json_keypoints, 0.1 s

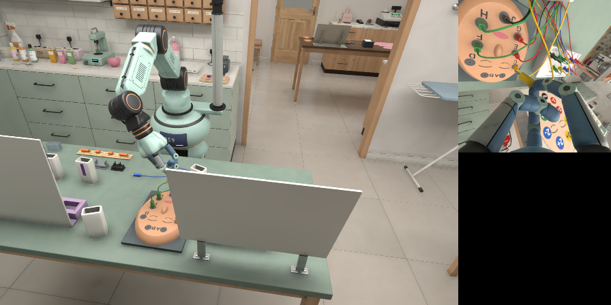R 616 166 193, 10 52 -85, 13 84 53, 11, tips 0 28 102, 6 2 142, -6 2 142. Base. Camera 1332 417 755, -84 -8 -54, -12 99 4
{"arm": {"points": [604.2, 103.5, 294.6, 614.4, 152.3, 184.4, 618.6, 178.8, 201.0], "thumb": [0.0, 27.8, 102.1], "index": [6.3, 2.1, 142.3], "middle": [-6.4, 2.3, 142.2]}, "base": [0.0, 0.0, 0.000]}

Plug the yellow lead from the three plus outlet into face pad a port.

{"arm": {"points": [652.3, 72.8, 246.2, 667.6, 148.5, 153.8, 670.1, 162.5, 167.9], "thumb": [0.0, 27.8, 102.0], "index": [-3.2, 1.7, 137.4], "middle": [3.4, 0.9, 136.7]}, "base": [-0.1, 0.1, 0.000]}
